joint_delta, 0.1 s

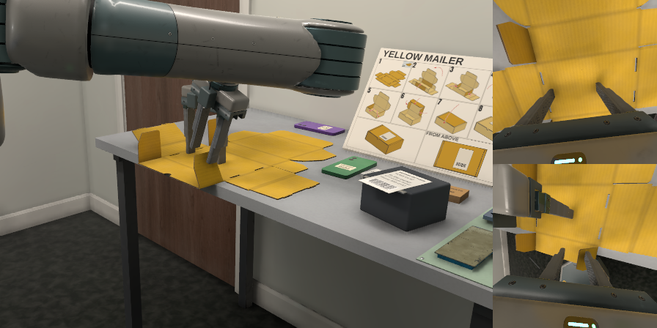R joints 83 37 -89 111 -90 69 -107, 556 -69 67, 0 36 -93, 0 -93 -36, 50. L joints 94 15 -110 83 -84 71 -114, 653 39 15, 0 0 -100, 0 -100 0, 105. Torso joints 648. Base. Camera -174 -915 403, 68 66 -31, 70 -71 2

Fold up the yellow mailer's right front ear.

R487462478479473483520499 L493498496496494494500501 T499 B500500500
